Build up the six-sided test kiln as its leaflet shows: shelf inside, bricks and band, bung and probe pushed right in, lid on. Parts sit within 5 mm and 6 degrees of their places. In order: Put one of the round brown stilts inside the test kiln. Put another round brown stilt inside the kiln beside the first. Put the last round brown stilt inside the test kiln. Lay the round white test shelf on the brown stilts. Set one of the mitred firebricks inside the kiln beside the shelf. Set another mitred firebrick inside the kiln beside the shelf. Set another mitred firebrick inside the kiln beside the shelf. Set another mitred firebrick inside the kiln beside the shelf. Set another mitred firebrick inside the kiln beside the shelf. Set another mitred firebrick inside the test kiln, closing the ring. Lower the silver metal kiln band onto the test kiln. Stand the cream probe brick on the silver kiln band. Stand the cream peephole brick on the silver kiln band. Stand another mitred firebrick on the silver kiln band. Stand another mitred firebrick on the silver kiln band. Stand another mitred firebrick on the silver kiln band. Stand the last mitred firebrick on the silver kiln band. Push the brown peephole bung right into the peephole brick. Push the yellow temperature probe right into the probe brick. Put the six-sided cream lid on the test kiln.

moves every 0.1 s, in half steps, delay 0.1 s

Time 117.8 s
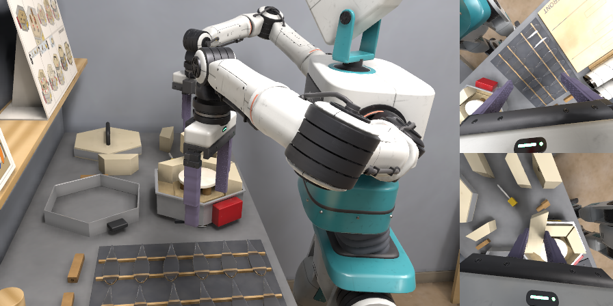C524 R484614545500600501586501448040e529536601 L496604432500600500464500407128e532543365

R547492382497526499500e458460433
R547494382497526499500e459460424
R548494384497526499500e462462416
R545494393497524499500e469468418
R536496408497520499500e475474426
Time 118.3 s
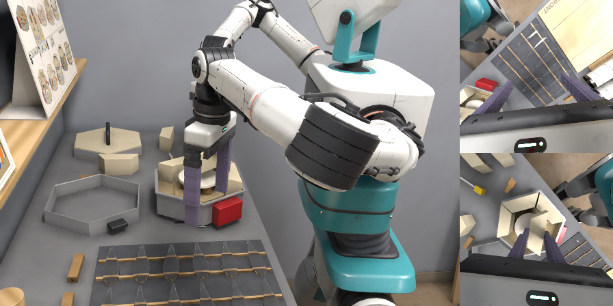C524 R497613514500600501570501428040e519525580 L496605432500600500464500407128e532543365

R524506441498512501500
R510516470498506501500
R502514488
hold
hold
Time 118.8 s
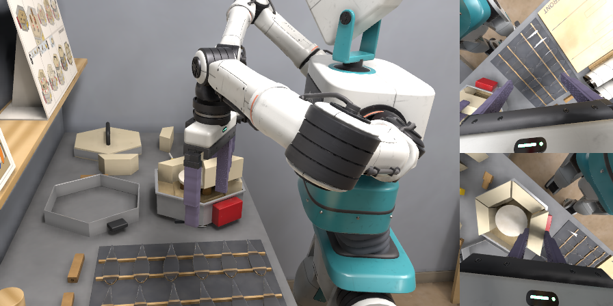C524 R502615503500600501564500423040e516523572 L496604432500600500464500407128e532543365

hold
R503508501
R505520502497500499500
R503534501
R500542500
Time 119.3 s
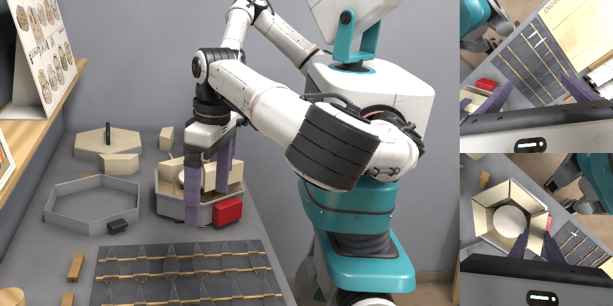C524 R502620503500600499563499423040e514525573 L496604432500600500464500407128e532543365

R502544499
R500544500
R500540500
R500534500
R500524500
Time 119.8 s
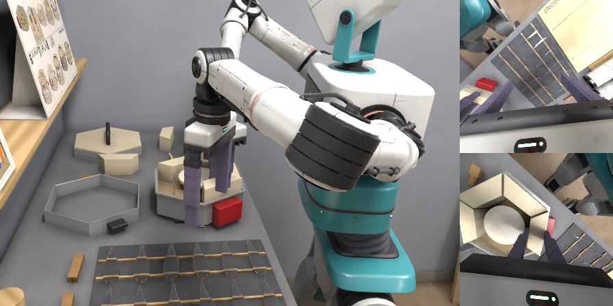C524 R502631503501600500564499423040e510530570 L496604432500600500464500407128e532543365

R500516500500500500500
hold
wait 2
R500502500500500500510
R500502500500500500508
hold
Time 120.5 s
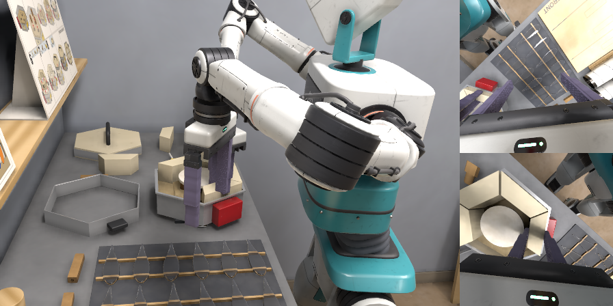C524 R502633503500600500564500423043e510531569 L496604432500600500464500407128e532543365

hold
R500494500
R500482500
R498468512500496500500
R493454531500490500500e527482541
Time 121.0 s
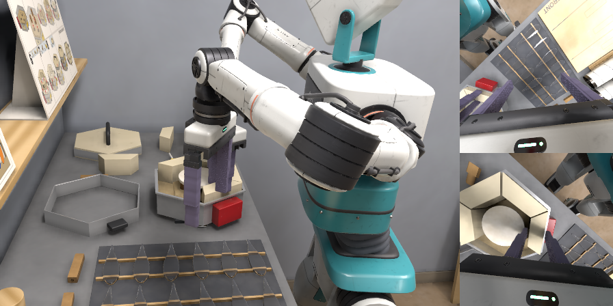C524 R502630504500600500565500424048e511530571 L496604432500600500464500407128e532543365

R488456561500482500511e538490567
R481474592500474500500e545510592
R476492611500470500500e552526602
R476496617500468500500e560530596
R476494617502468499500
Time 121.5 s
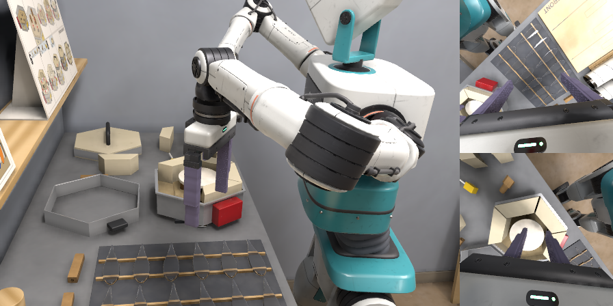C524 R497623529500600498581499441059e525533596 L496604432500600500464500407128e532543365

R476494617502468499500
R473494616502468499500
R473496616502466499500e559556560
R474494618503466501500
R475494620503468501500
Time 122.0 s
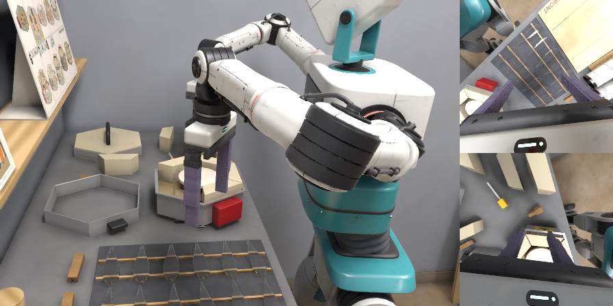C524 R490621561500600498595499470059e543547615 L496604432500600500464500407128e532543365

R474494618503468501500
R473496616504468500500
R475508614504468499500
R477526608502470499500
R482548589503476501500
